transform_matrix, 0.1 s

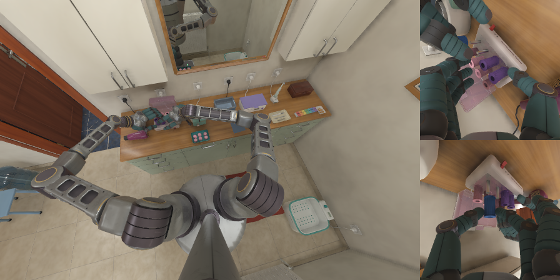R 781 139 172, 53 46 -72, -66 75 -1, 29, tips 0 -31 231, 37 123 232, 0 27 235, -37 123 233. L 793 283 121, 36 -60 -71, -36 61 -70, 99, tips 0 65 232, 37 -62 235, 0 -62 235, -37 -62 235. Camera 36 -12 1163, 41 -10 -91, -23 -97 0
right matrix: -0.529 -0.662 0.531 0.781 -0.482 0.749 0.455 0.139 -0.699 -0.015 -0.715 0.172; gripper: 0.029; thumb: 0.000 -0.031 0.231; index: 0.037 0.123 0.232; middle: 0.000 0.027 0.235; ring: -0.037 0.123 0.233
left matrix: -0.860 -0.360 0.362 0.793 -0.511 0.612 -0.604 0.283 -0.004 -0.705 -0.710 0.121; gripper: 0.099; thumb: 0.000 0.065 0.232; index: 0.037 -0.062 0.235; middle: 0.000 -0.062 0.235; ring: -0.037 -0.062 0.235

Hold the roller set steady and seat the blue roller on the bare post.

right matrix: -0.528 -0.662 0.531 0.784 -0.476 0.749 0.461 0.137 -0.703 -0.010 -0.711 0.168; gripper: 0.014; thumb: 0.000 -0.025 0.229; middle: 0.000 0.017 0.231; ring: -0.037 0.124 0.233
left matrix: -0.860 -0.359 0.363 0.792 -0.510 0.610 -0.606 0.284 -0.004 -0.706 -0.708 0.117; gripper: 0.106; thumb: 0.000 0.072 0.232
